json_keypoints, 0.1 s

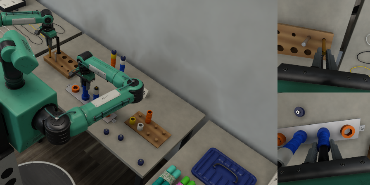R 499 48 109, 0 0 -100, -5 100 0, 32. L 568 460 137, 0 0 -100, 1 100 0, 12. Base. Camera -439 -969 1477, 59 40 -71, 65 -75 12
{"right": {"points": [498.5, 47.7, 228.6, 499.9, 21.7, 108.6, 497.2, 73.6, 108.6]}, "left": {"points": [568.6, 460.1, 256.5, 568.2, 476.3, 136.6, 568.0, 444.4, 136.5]}, "base": [0.0, 0.0, 0.000]}

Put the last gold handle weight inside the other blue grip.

{"right": {"points": [498.7, 47.9, 228.2, 499.7, 16.7, 108.3, 497.2, 78.6, 108.1]}, "left": {"points": [567.1, 452.0, 300.1, 566.5, 465.8, 180.1, 566.3, 438.7, 180.0]}, "base": [-0.1, 0.1, 0.000]}
